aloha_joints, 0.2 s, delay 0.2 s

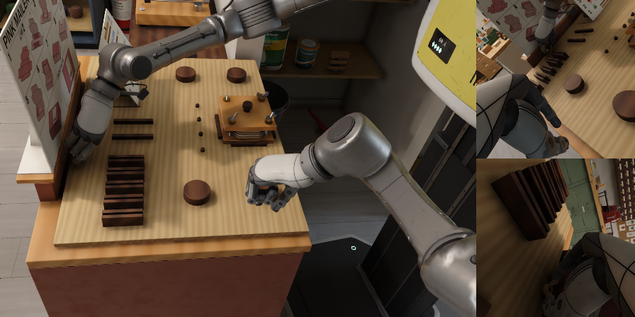R joints 45 33 -41 62 74 -39 -76, 822 -248 31, 54 -11 -84, 20 98 0, 15, tips 15 30 134, 17 75 135, 6 47 74, -11 44 66. L joints 65 51 -100 135 14 -64 86, 474 55 126, 0 0 -100, -83 55 0, 6, tips 16 -34 135, 17 -67 136, 7 -47 80, -11 -44 71. Torso joints 821. Base. Camera 741 522 735, -28 -67 -69, -95 28 11
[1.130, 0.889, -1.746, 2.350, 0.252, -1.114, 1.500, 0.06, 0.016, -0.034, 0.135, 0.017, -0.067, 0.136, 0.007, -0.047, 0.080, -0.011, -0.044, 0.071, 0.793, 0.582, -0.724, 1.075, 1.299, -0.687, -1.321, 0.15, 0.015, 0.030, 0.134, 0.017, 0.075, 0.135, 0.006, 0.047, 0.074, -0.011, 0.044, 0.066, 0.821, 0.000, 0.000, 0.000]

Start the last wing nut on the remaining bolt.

[1.130, 0.889, -1.746, 2.350, 0.252, -1.114, 1.499, 0.06, 0.016, -0.034, 0.135, 0.016, -0.067, 0.135, 0.007, -0.047, 0.080, -0.011, -0.044, 0.070, 0.706, 0.645, -0.727, 1.268, 1.186, -0.689, -1.168, 0.00, 0.016, 0.040, 0.131, 0.018, 0.064, 0.133, 0.007, 0.047, 0.070, -0.011, 0.045, 0.061, 0.821, 0.000, 0.000, 0.000]
